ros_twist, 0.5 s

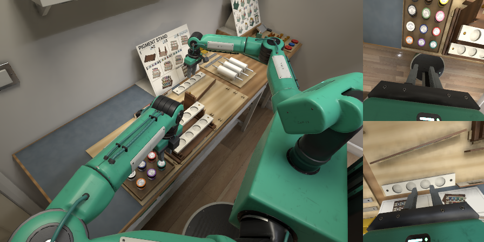R 614 -560 101, 0 0 -100, 19 98 0, 34. L 417 59 218, 0 0 -100, -19 -98 0, 30. Camera 217 407 832, 27 -62 -74, -87 -48 8

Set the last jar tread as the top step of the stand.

right_twist: {linear: {x: 0.018, y: -0.048, z: -0.098}, angular: {x: 0.00, y: 0.00, z: 0.00}}
right_gripper: {position: 0.034}
left_twist: {linear: {x: 0.000, y: 0.000, z: 0.000}, angular: {x: 0.00, y: 0.00, z: 0.00}}
left_gripper: {position: 0.030}
